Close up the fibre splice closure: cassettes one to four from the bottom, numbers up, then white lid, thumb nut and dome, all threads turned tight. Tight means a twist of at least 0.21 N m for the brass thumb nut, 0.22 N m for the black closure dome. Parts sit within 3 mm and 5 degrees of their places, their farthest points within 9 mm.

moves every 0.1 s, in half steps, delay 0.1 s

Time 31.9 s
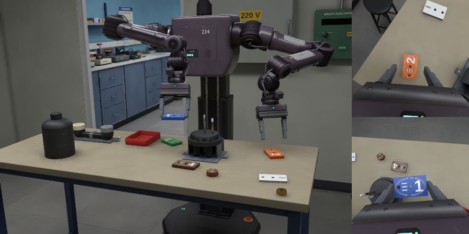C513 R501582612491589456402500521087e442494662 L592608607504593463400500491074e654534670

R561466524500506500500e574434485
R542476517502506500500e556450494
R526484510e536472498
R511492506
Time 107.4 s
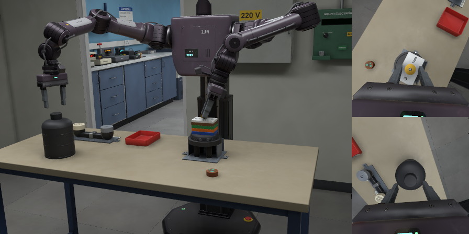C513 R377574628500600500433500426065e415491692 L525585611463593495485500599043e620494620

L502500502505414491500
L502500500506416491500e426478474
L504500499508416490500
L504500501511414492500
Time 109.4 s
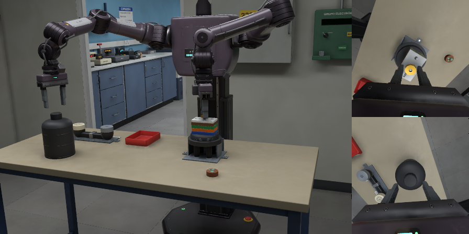C513 R377574628500600500433500426065e415491692 L526586611500600500523500403036e595490612

L502498502500416500500
L502500502500416500500
L502500502500418502500e499516496
L504500501500428500500
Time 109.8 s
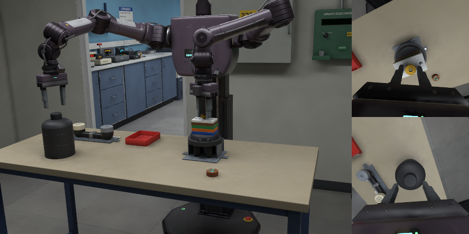C513 R377574628500600500433500426065e415491693 L526586611500600500577500436036e596492612

L502498502500444500479
L502498502500468500500
hold
hold
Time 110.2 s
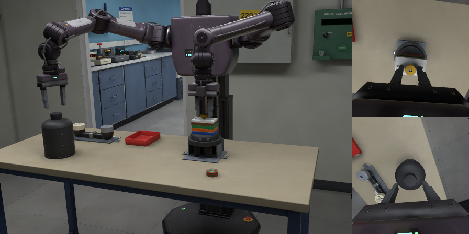C513 R377574628500600500433500426065e414491693 L526586611500600500594500466036e596493611

hold
hold
hold
hold
L502500502500528502500
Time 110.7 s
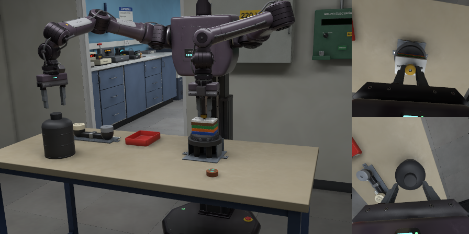C513 R377574628500600500433500426065e414491693 L526586611500600500594500466027e596493611

L502500502500560502500e494488503
L502500502500584500500
L502500502500598500500
L502500502500606500500e492482503
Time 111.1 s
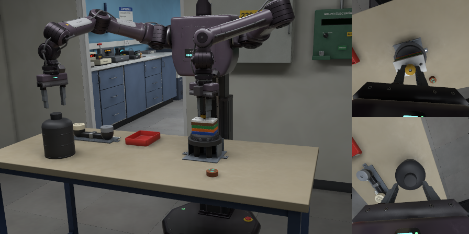C513 R377574628500600500433500426065e415491693 L526586611500600500559500419026e595491612

L502500502500606500500
L502500502500606500500
L503500504500606500500e491484504
L503500504500606500500
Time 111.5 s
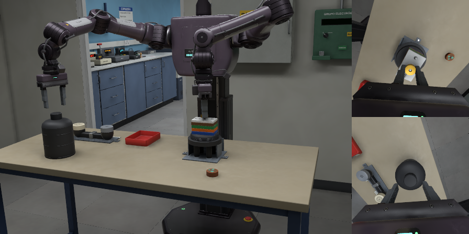C513 R377574628500600500433500426065e415491692 L526586611500600500482500402026e594486613

L503500504500606500500e489478506
L503500504500606500500
L503500504500606500500
L503500504500606500500e487482506
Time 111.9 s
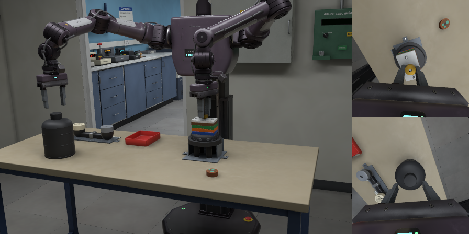C513 R377575628500600500433500426065e414491693 L526586611500600500417500445026e592482614

L503500504500608500500
L503500504500608500500
L503500504500606500500e494498501
L503500504500606500500
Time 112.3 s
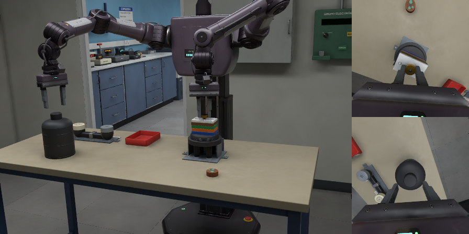C513 R377575628500600500433500426065e414491693 L526586611500600500403500523026e591479616

L503500504500606500500e497506496
L503500504500606500500
L503500504500606500500
L505500503500606500500e497508496
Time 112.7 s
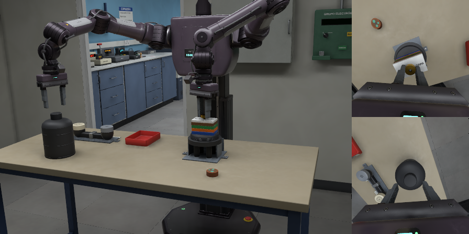C513 R377574628500600500433500426065e414491693 L526586611500600500449500586026e590478616

L505500503500606500500
L505500503500606500500e497508496
L505500503500606500500
L505500503500606500500e496502499
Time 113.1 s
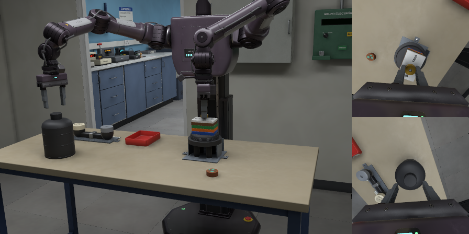C513 R377574628500600500433500426065e414491693 L525586611500600500537500593026e591478616

L505500503500606500500e495506497
L505500503500606500500
L505500503500604500510
L504500501500590500500
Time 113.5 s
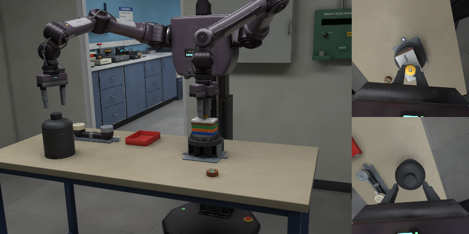C513 R377574628500600500433500426065e414491693 L526586611500600500592500539026e590477617

L504500501500570500500
L504500501500540500500
L500498500500514500500
hold
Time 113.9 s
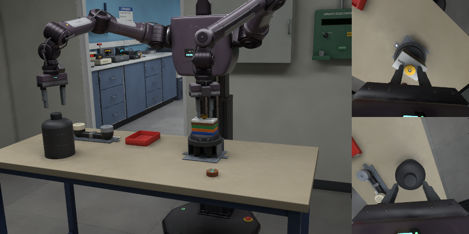C513 R377574628500600500433500426065e414491693 L526586611500600500599500514036e589475617

hold
hold
hold
L504498501498472500500
L504496501498440500500
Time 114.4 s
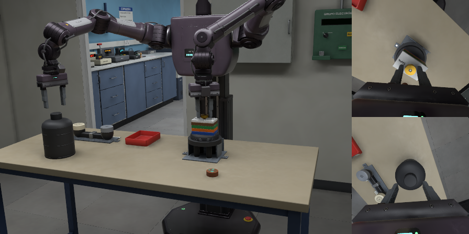C513 R377574628500600500433500426065e414491693 L526586611500600500597500523036e589476617

L502496502500418500500
L502498502500404500500
L502500502500398500500e505520491
L502500502500398502500
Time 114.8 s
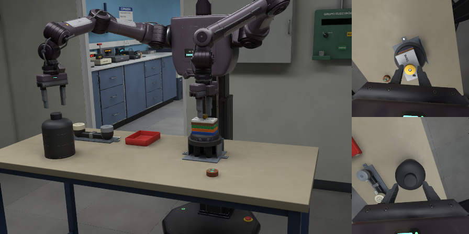C513 R377574628500600500433500426065e414491693 L526586611500600500560500580036e591480615

L502500502498398502500
L504498501500398500500
L502498502500398500500e501516494
L502500502500396500500
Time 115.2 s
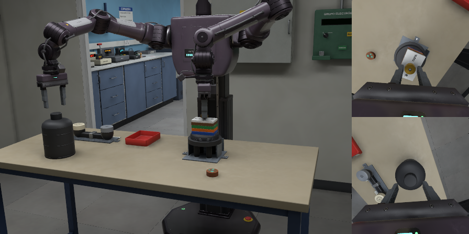C513 R377574628500600500433500426065e414491693 L526586611500600500487500599036e593484614

L502500502500396500500
L502500502500398500500
L502498500500398500500e501516494
L502498502500398500500
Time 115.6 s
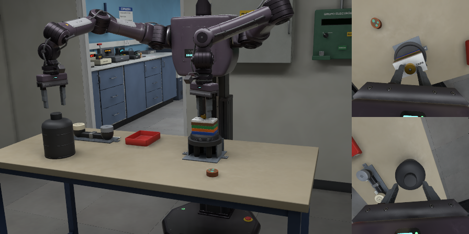C513 R377574628500600500433500426065e414491693 L526586611500600500420500560036e595489612

L502500502498398500500
L502500502500396500500e498502498
L502498502500396502500e494490503
L502498502500398500500
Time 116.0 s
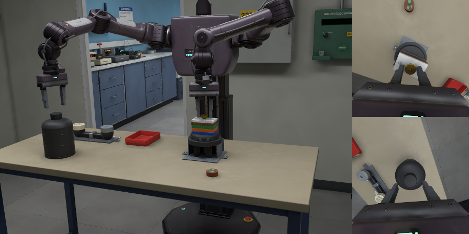C513 R377575628500600500433500426065e414491693 L526586611500600500401500486036e595489612

L504500501500398500500e495512497
L504500501500398500500e496496501
L502498502500398500500
L502498502500396500500e498504498
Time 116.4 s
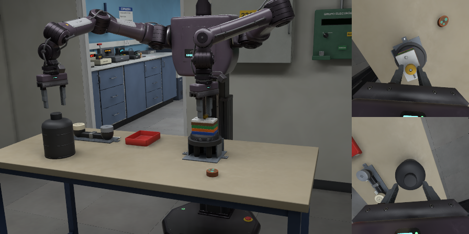C513 R377574628500600500433500426065e415492693 L526586611500600500440500420036e595490612

L502500502500396500500e498492500
L502498502500398500500
L502498502500398500500e499510496
L502500502500396500500e498494500
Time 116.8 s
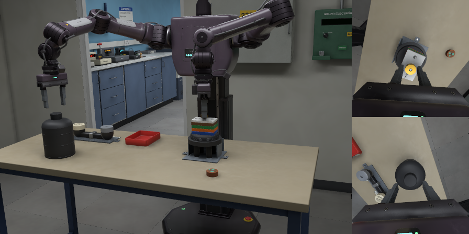C513 R377574628500600500433500426065e415491693 L526586611500600500514500401036e595491612

L502500502498396500500
L502498502500400500479e502506498
L504500501500412502500
L502498500500432502500
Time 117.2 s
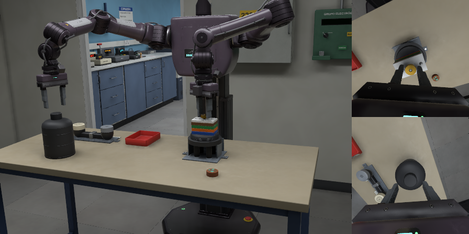C513 R377574628500600500433500426065e415492693 L526586611500600500577500436036e596491612

L502500502500462500500
L502500502500492500500
L502498502500528500500
L502498502500558500500e492488501
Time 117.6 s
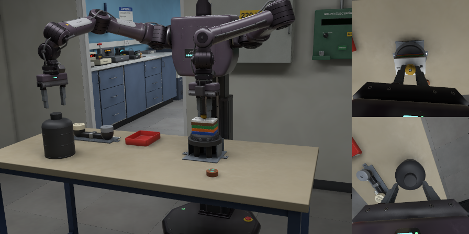C513 R377574628500600500433500426065e415492693 L526586611500600500582500443026e596492612

L502498502500582500500
L502498502500598500500
L502498502500604500500e491484504
L502498502500606500500
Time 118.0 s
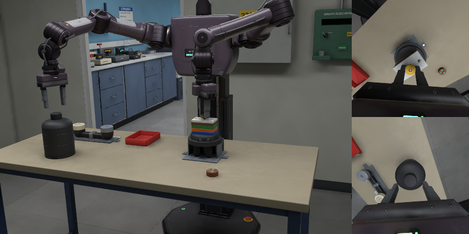C513 R377574628500600500433500426065e414491693 L526586611500600500525500403026e595489612

L502498502498606500500e489478506
L503498504500608500500
L503498504500608500500
L503498504500606500500e487480506
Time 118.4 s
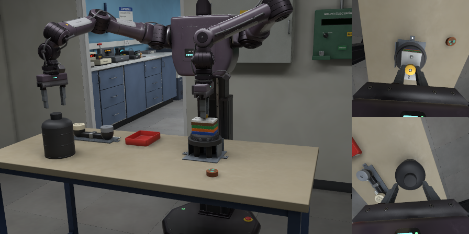C513 R377575628500600500433500426065e414491693 L526586611500600500439500421026e593484614

L503498504500606500500
L503498504500606500500
L503498504500606500500e485478509
L503498504500606500500
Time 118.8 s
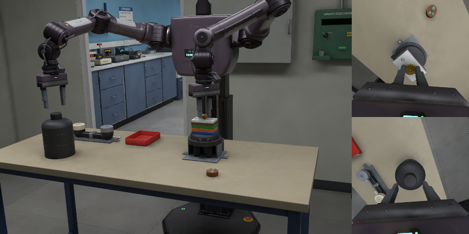C513 R377574628500600500433500426065e414491693 L526586611500600500402500479026e591479616

L503498504498606500500e494498501
L503498504500606500500
L503498504500606500500e499508496
L505498503500606500500
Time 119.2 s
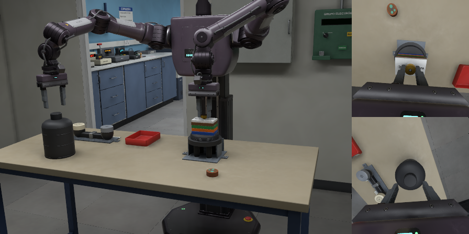C513 R377574628500600500433500426065e414491693 L526586611500600499418500557026e591479616

L505498503500606500500e498504498
L505498503500606500500e497506496
L505498503500606500500
L505498503500606500500e496504499
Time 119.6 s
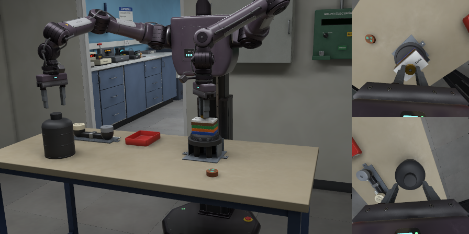C513 R377574628500600500433500426065e414491693 L525586611499600500484500599026e591478616

L505498503500606498500
L505498503500606498500e495504497
L505498503500606500500
L505498503500606500500
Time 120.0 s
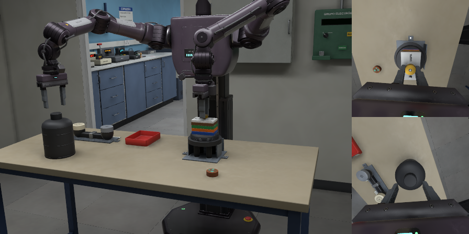C513 R377574628500600500433500426065e414491693 L526586611500600500561500579026e591478616

L504498501500606500500
L504498501500604500510
L504498501500590500500
L504498501500572500500
